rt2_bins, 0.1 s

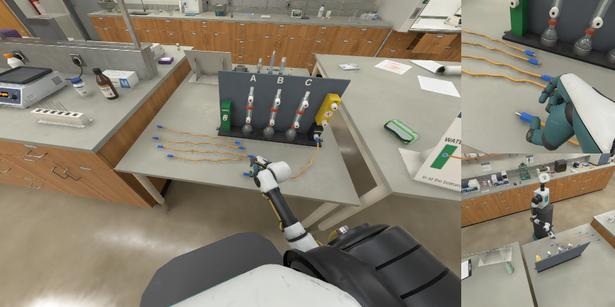R 457 -272 52, 23 41 -88, 87 -49 0, 14, tips 17 26 107, 17 68 108, 6 44 74, -10 40 66, -21 39 60. Base. Head -19 49. Camera 75 -30 708, 61 -22 -77, -33 -94 1

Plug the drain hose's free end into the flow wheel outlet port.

0 128 128 127 128 128 128 216 128 128 128 128 128 128 128 128 128 128 128 128 128 128 128 128 128 128 128 128
